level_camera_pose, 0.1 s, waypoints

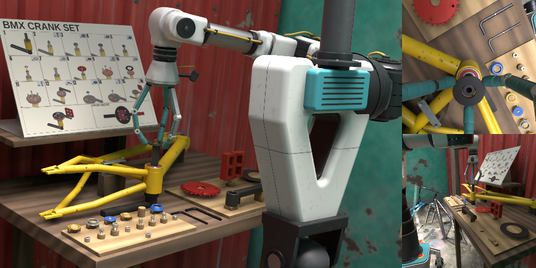R -73 360 1482, 0 100 0, -22 0 -98, 43, tips 0 -28 199, 25 13 200, -24 13 200. Base. Camera 531, 2 22 98, 99 -11 0
R482590620500600500478500402043t500500500i500500500m500500500 B500500500

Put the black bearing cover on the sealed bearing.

R482593620500600500478500402028t500503501i496499499m502499500
